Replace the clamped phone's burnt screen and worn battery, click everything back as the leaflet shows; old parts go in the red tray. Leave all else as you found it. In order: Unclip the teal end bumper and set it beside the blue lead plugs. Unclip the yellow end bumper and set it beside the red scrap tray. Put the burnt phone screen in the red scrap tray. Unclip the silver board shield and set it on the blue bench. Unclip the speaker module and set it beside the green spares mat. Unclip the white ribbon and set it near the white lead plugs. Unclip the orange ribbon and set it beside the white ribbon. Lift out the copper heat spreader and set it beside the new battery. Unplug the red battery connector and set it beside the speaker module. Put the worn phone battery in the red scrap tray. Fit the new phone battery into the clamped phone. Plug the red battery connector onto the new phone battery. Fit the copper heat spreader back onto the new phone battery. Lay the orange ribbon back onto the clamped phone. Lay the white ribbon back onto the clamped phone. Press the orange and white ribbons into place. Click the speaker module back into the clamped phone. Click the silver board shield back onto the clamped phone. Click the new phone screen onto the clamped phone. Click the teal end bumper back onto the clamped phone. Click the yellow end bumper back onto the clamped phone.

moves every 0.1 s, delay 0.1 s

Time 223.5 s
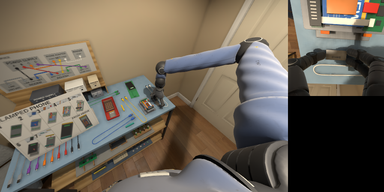C545 R528673399499600502451498587056t500460665i515539666m485539666e624547372 E485545

Rt500503499i500497499m500499500
Rt500502500i500496498m500500502
Rt500500501
hold
Rt500501499m500499499
hold
Rt500502499i500499499
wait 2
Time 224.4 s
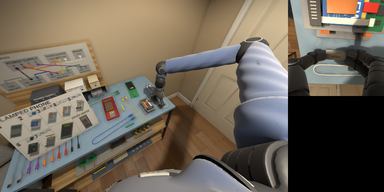C545 R528673399499600501451498587048t500464662i515536664m485535664e624547372 E485545

R499498499m500499499
Rt500501499
R499497499t500502499m500498499
R499496499i500497498
R499495499t500503499m500497499e502497499
R499494499t500504498i500496498e502496499
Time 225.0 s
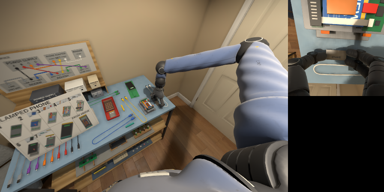C545 R528672399499600502451498587049t500464661i515536663m485536663e624546371 E485545

R499491499m500496499e504496498
R500488499t500505497i500495498m500496498e503496498
R500487499500500500500t500506497m500495498e502495498
R499491499i500494498
R499496498t500507497
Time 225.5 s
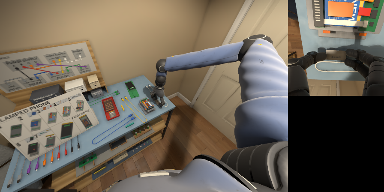C545 R528668399499600502451498587049t500464661i515536663m485535663e624543371 E485545

hold
Rt500509497i500493498m500494498
R500497499
R498489499t500507498i500494498
R496481499500499500500m500495498
R490476500500493500500t500506498i500495498
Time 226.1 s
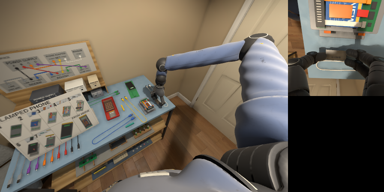C545 R528666399499600501451498587049t500464661i515536663m485535663e625542371 E485545

R485476499500486500500
R483482499500477499500m500496499e488488506
R484489499499471499500e486490507
R483494500499469500500t500505498i500496499e485494507
R482497499499469500500e486496507
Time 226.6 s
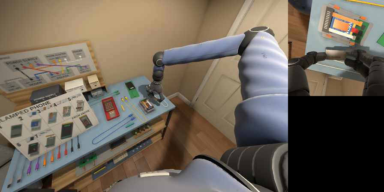C545 R521657399499600501427498568049t500464661i515536662m485535663e620536373 E485545

R480498499500469500500e483496508
R479498499500469500500
R478498499500469500500
R478498499500469500500
R478498499500469500500e480495508
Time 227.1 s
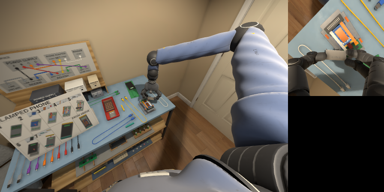C545 R512656399499600500402499518049t500464661i515536663m485535663e611533377 E485545

R479498500500469500500e477494508
R479498500500470500500e480495507
R481499499500472500500e481496506
R486501499500479500500e485499505
R490501499500486500500
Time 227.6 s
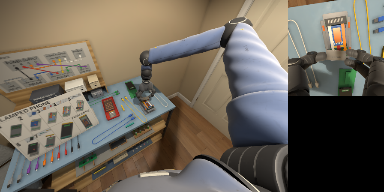C545 R501656400499600499407499464049t500464661i515536663m485535663e599530381 E485545

R495501499500493500500
hold
hold
hold
R500503498500500500500m500497499
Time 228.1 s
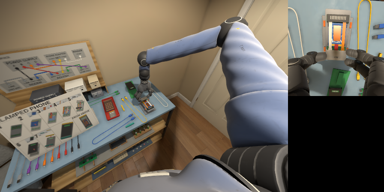C545 R499657400499600498412498452049t500464661i515536663m485535663e596530382 E485545

R500507498t500504498
R500508498
R499505499
R499504499i500497499m500498499
R499503498t500504499
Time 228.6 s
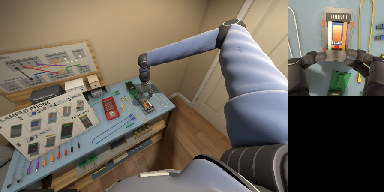C545 R499660400499600498412498452049t500464661i515536663m485535663e596532383 E485545

R499502498500499500500
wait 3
Rt500502500i500499500m500499500
Rt500500499i500500501m500500501
Rt500498502i500502502m500502502
Rt500498503i500503504m500503504
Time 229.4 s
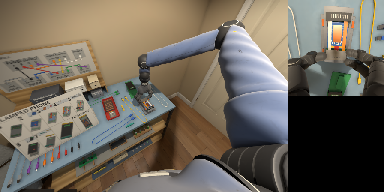C545 R499662399499600498413498451049t500463661i515535663m485535663e596533383 E485545

hold
hold
hold
hold
R500496499
